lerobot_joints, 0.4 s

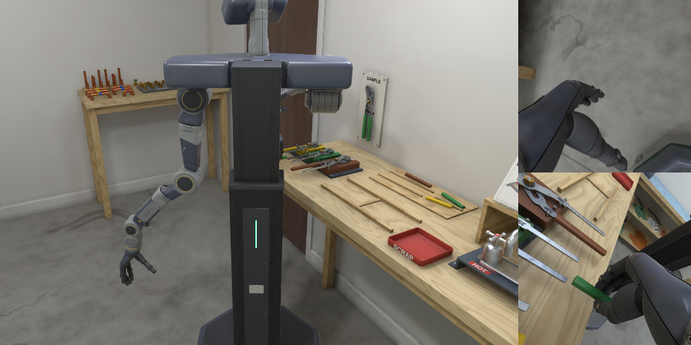R joints 3 93 -120 76 124 -91 -145, 362 -56 907, 0 0 -100, -87 -49 0, 11, tips 15 32 124, 24 59 126, 6 59 125, -10 42 56, -22 42 51. L joints 90 11 -5 32 2 -35 -7, 107 469 496, -9 -47 -88, -15 -87 48, 96, tips 15 12 123, 21 -106 124, 4 -106 125, -13 -107 122, -28 -104 102. Torso joints 614. Base. Camera -1357 -47 1612, 91 3 -41, 3 -100 0
{"right_j1.pos": 2.5, "right_j2.pos": 93.0, "right_j3.pos": -120.3, "right_j4.pos": 75.8, "right_j5.pos": 124.1, "right_j6.pos": -91.4, "right_j7.pos": -145.4, "right_grip.pos": 12, "right_thumb_x.pos": 15.0, "right_thumb_y.pos": 32.3, "right_thumb_z.pos": 124.2, "right_index_x.pos": 24.3, "right_index_y.pos": 58.9, "right_index_z.pos": 125.8, "right_middle_x.pos": 5.9, "right_middle_y.pos": 58.5, "right_middle_z.pos": 125.1, "right_ring_x.pos": -10.0, "right_ring_y.pos": 42.5, "right_ring_z.pos": 56.1, "right_little_x.pos": -21.8, "right_little_y.pos": 41.6, "right_little_z.pos": 51.1, "left_j1.pos": 90.1, "left_j2.pos": 11.4, "left_j3.pos": -5.0, "left_j4.pos": 32.1, "left_j5.pos": 2.3, "left_j6.pos": -35.0, "left_j7.pos": -6.8, "left_grip.pos": 100, "left_thumb_x.pos": 15.1, "left_thumb_y.pos": 12.0, "left_thumb_z.pos": 123.1, "left_index_x.pos": 21.1, "left_index_y.pos": -105.7, "left_index_z.pos": 124.2, "left_middle_x.pos": 4.0, "left_middle_y.pos": -106.2, "left_middle_z.pos": 125.3, "left_ring_x.pos": -12.5, "left_ring_y.pos": -106.9, "left_ring_z.pos": 121.5, "left_little_x.pos": -28.1, "left_little_y.pos": -104.4, "left_little_z.pos": 102.2, "t1.pos": 614.5, "forward.pos": 0.0, "left.pos": 0.0, "turn_left.pos": 0.0}

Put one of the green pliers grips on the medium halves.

{"right_j1.pos": 2.2, "right_j2.pos": 91.2, "right_j3.pos": -120.7, "right_j4.pos": 74.4, "right_j5.pos": 122.7, "right_j6.pos": -91.1, "right_j7.pos": -146.8, "right_grip.pos": 0, "right_thumb_x.pos": 16.0, "right_thumb_y.pos": 44.5, "right_thumb_z.pos": 120.9, "right_index_x.pos": 22.4, "right_index_y.pos": 51.6, "right_index_z.pos": 123.4, "right_middle_x.pos": 6.0, "right_middle_y.pos": 53.7, "right_middle_z.pos": 122.6, "right_ring_x.pos": -10.4, "right_ring_y.pos": 42.0, "right_ring_z.pos": 56.6, "right_little_x.pos": -21.2, "right_little_y.pos": 40.9, "right_little_z.pos": 51.8, "left_j1.pos": 90.1, "left_j2.pos": 11.4, "left_j3.pos": -5.0, "left_j4.pos": 32.0, "left_j5.pos": 2.3, "left_j6.pos": -34.9, "left_j7.pos": -6.8, "left_grip.pos": 100, "left_thumb_x.pos": 15.1, "left_thumb_y.pos": 12.0, "left_thumb_z.pos": 123.1, "left_index_x.pos": 21.1, "left_index_y.pos": -105.7, "left_index_z.pos": 124.2, "left_middle_x.pos": 4.0, "left_middle_y.pos": -106.2, "left_middle_z.pos": 125.3, "left_ring_x.pos": -12.5, "left_ring_y.pos": -106.9, "left_ring_z.pos": 121.5, "left_little_x.pos": -28.1, "left_little_y.pos": -104.4, "left_little_z.pos": 102.2, "t1.pos": 614.5, "forward.pos": 0.0, "left.pos": 0.1, "turn_left.pos": 0.0}
